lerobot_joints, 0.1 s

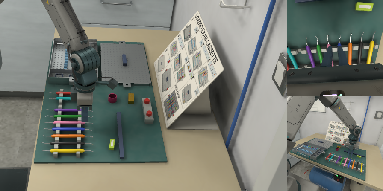R joints -2 38 -38 106 32 47 -51, 506 -221 69, 0 1 -100, -2 -100 -1, 13. Torso joints 580. Base. Camera 493 -1229 949, 16 78 -61, 99 -12 10
{"j1.pos": -1.7, "j2.pos": 38.3, "j3.pos": -37.5, "j4.pos": 105.8, "j5.pos": 31.8, "j6.pos": 46.8, "j7.pos": -51.4, "grip.pos": 12, "t1.pos": 580.0, "forward.pos": 0.0, "left.pos": 0.0, "turn_left.pos": 0.0}

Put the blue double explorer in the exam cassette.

{"j1.pos": 0.2, "j2.pos": 39.8, "j3.pos": -36.8, "j4.pos": 104.8, "j5.pos": 32.3, "j6.pos": 46.3, "j7.pos": -52.6, "grip.pos": 12, "t1.pos": 580.0, "forward.pos": -0.1, "left.pos": 0.0, "turn_left.pos": 0.0}
